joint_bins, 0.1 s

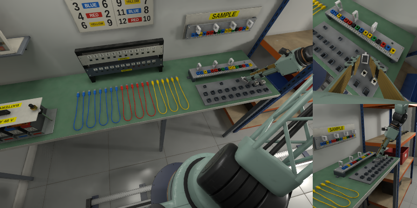R joints 60 45 109 51 38 -133, 543 -556 920, 41 24 -88, 50 -87 -1, 40. Torso joints 163. Base. Camera 48 195 1579, 53 -12 -84, -22 -98 0

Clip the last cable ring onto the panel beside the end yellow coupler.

135 132 127 137 139 114 59 128 128 128 128
